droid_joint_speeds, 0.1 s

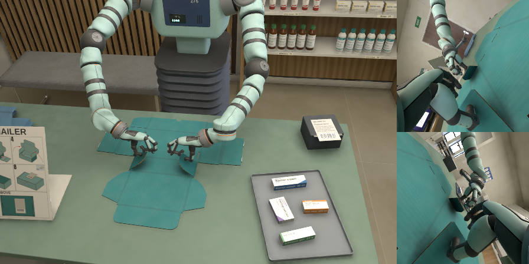R joints 79 30 -114 49 15 47 31, 597 -58 46, 31 38 -87, 0 92 40, 26, tips 15 12 91, 13 65 91, 6 37 62. L joints 53 23 -39 47 127 -61 -82, 598 51 47, 30 -39 -87, 0 91 -41, 26, tips 16 -12 90, 13 -66 91, 5 -37 62. Torso joints 320. Base. Camera 1462 311 967, -73 -15 -67, -17 98 -4

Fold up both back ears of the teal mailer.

[-0.14, -0.10, 0.06, -0.20, -0.03, 0.10, -0.11, 0.66, 0.000, 0.000, 0.000, 0.000, 0.000, 0.000, 0.000, 0.000, 0.000, -0.02, -0.14, 0.11, -0.26, 0.08, -0.06, -0.28, 0.66, 0.000, 0.000, 0.000, 0.000, 0.000, 0.000, 0.000, 0.000, 0.000, 0.000, 0.000, 0.000, 0.00]
